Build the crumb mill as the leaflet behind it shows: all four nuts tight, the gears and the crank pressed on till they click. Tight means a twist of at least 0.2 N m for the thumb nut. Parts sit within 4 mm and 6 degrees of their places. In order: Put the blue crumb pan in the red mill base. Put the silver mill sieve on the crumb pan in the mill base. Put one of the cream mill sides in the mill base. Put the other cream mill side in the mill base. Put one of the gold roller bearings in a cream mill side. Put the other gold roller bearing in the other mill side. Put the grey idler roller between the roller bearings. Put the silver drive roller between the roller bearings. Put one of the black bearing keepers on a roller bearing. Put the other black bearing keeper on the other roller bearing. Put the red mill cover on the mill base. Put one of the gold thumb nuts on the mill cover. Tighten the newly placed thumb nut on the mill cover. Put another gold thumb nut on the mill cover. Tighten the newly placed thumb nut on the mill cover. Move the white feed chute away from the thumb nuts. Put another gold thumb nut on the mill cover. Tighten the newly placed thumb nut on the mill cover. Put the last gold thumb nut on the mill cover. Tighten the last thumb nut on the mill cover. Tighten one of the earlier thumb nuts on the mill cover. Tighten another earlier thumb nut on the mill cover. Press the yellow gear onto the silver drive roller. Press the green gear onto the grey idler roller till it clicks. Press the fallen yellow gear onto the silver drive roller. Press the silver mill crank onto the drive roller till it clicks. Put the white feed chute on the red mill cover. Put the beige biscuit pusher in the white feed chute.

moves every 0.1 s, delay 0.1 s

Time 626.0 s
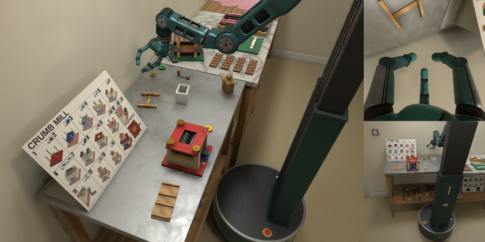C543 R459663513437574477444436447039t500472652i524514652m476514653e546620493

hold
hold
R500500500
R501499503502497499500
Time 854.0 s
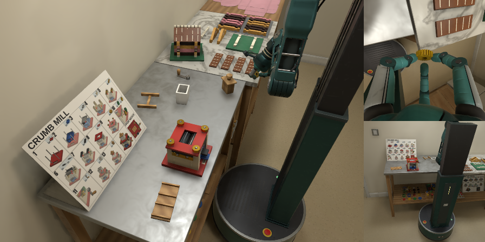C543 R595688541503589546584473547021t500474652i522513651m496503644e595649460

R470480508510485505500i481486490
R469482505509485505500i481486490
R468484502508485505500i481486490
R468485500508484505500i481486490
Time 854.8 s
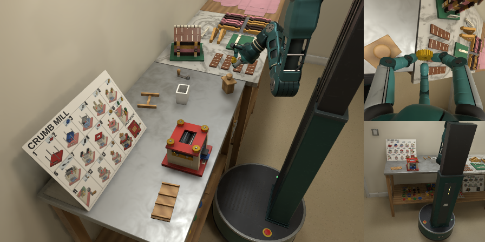C543 R566673543465573559560468574021t500474652i522513651m496503644e599649460

R467493487505483504500i481486490
R467494485504482504500i481486490
R468495484503482505500i481486490
R469497481503483505500i481486490
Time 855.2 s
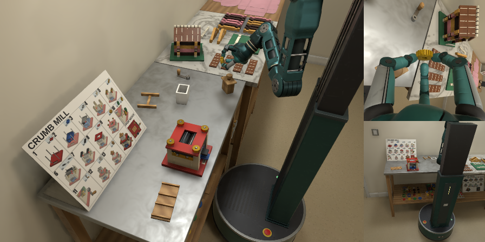C543 R551670537446566552541466585021t500474652i522513651m496503644e600649461

R470499478502483504500i481486490
R471500476502482504500i481486490
R472501474502482504500i481486490
R474503472501482504500i481486490
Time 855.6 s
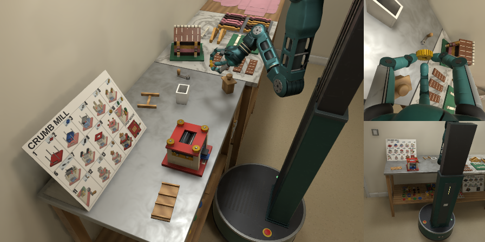C543 R537670526430561539519464591021t500474652i522513651m496503644e603649461

R476503470500482504500i481486490
R477504468500482504500i481486490
R480505467500482503500i481486490
R482507465499481503500i481486490
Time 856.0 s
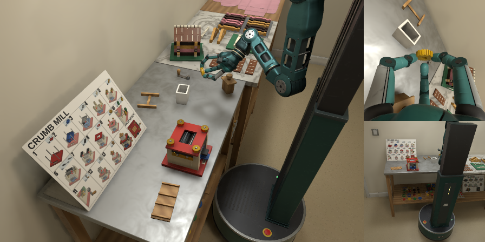C543 R525672510419556516494464593021t500474652i522513651m496503644e605649463

R484507464499481503500i481486490
R487508462499482502500i481486490
R490509461499482502500i481486490
R492510461498482502500i481486490
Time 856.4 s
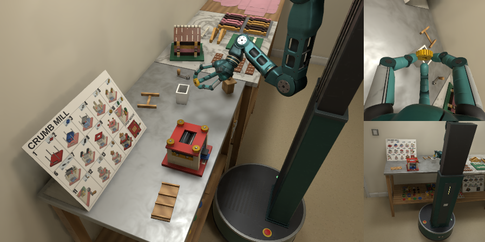C543 R520675495416553495473464589021t500474652i522513651m496503644e606649464

R495511460497482501500i481486490
R498511460497482501500i481486490
R501511460498482501500i481486490
R503511461498482501500t500516494i481486490
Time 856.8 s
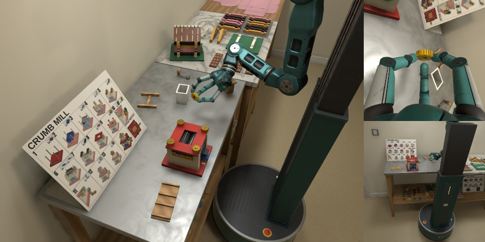C543 R518679477419551471450466580021t500474652i522513651m496503644e607649466

R505510464497484500500i481486490
R506509468497485500500i481486490
R507509473498487500500i481486490
R507508477498490500500i481486490
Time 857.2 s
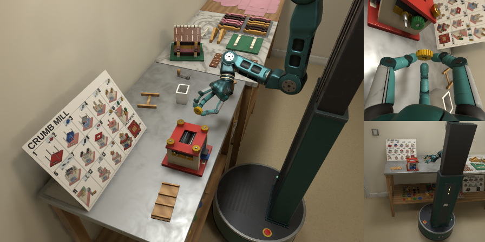C543 R521684460429549450432469566021t500474652i522513651m496503644e608649468

R506506480498492500500i481486490
R505505481498492499500i481486490
R501503484i481486490
R498501487i481486490
